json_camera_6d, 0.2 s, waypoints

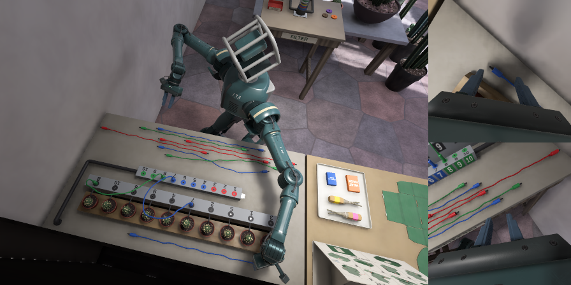R -265 -213 1255, -36 85 37, -87 -45 19, 30. L 209 517 944, -1 66 75, -96 19 -18, 68. Base. Camera 1919, 6 -49 -87
{"right": {"position": [-0.265, -0.213, 1.255], "rotation": [-0.332, 0.254, -0.909, -0.870, -0.454, 0.191], "gripper": 0.030}, "left": {"position": [0.209, 0.517, 0.944], "rotation": [0.266, 0.724, -0.637, -0.964, 0.192, -0.183], "gripper": 0.068}, "base": [0.000, 0.000, 0.000]}

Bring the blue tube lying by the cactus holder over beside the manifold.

{"right": {"position": [-0.265, -0.213, 1.255], "rotation": [-0.332, 0.254, -0.909, -0.870, -0.454, 0.191], "gripper": 0.030}, "left": {"position": [0.211, 0.526, 0.960], "rotation": [0.308, 0.714, -0.629, -0.951, 0.230, -0.205], "gripper": 0.067}, "base": [0.000, 0.000, 0.000]}
